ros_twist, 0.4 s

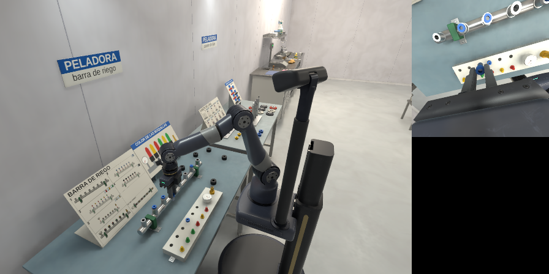R 418 337 203, 0 1 -100, 0 -100 -1, 20. Base. Camera -69 985 925, 38 -80 -47, -90 -43 -1

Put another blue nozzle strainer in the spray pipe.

twist: {linear: {x: 0.143, y: -0.183, z: -0.042}, angular: {x: 0.00, y: 0.00, z: 0.00}}
gripper: {position: 0.014}
cmd_vel: {linear: {x: 0.000, y: 0.000}, angular: {z: 0.000}}
